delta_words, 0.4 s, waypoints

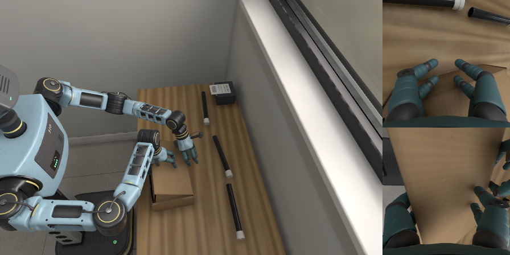R -133 993 540, 12 99 2, 97 -12 19, 100, tips 18 -58 131, 19 58 131, -19 58 131, -19 -58 131. L 3 1043 600, 33 87 -37, 5 -40 -91, 30, tips 19 23 131, 19 -23 131, -19 -23 131, -19 23 131. Base. Camera 1879, 0 80 60, 100 0 0

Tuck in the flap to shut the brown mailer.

R left 7 down 15 near 1 tipaway 1 tipright 2 close 3t500503501i500500500m500500500r500505501 L right 0 tipaway 0 open 1t500500500i500499500m500500500r500500499 B500500500
